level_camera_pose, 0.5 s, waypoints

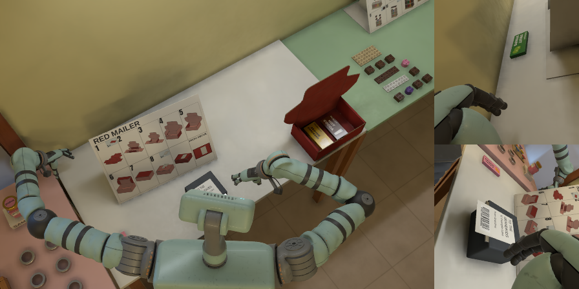R 88 1491 675, 1 99 14, -100 0 4, 68, tips 13 -1 105, 18 80 105, 3 79 105. L -604 1555 776, 15 98 -12, -40 -5 -91, 81, tips 13 9 104, 18 -88 105, 4 -88 105. Base. Camera 2404, -1 87 49, 100 1 0
R522873419501599514400500504068t500500500i500500500m500500500 L349889444515598488460495409081t500500500i500500500m500500500 B500500500

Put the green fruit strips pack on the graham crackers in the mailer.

Ri500501500 L362891453557582506499508400081
